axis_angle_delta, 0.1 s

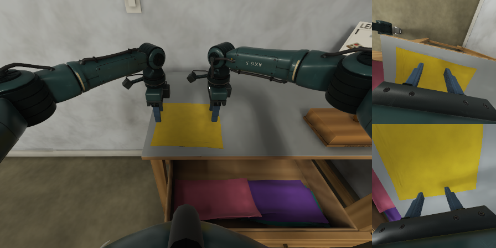R 580 -101 905, 0 0 -100, 100 1 0, 52. L 580 99 903, 0 1 -100, 100 0 0, 52. Base. Head 0 43. Camera 112 0 1285, 73 0 -68, 0 -100 0

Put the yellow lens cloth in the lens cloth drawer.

right position: 0.1 -0.1 -0.6
left position: 0.2 0.0 -0.5
base: 0.0 0.0 0.0
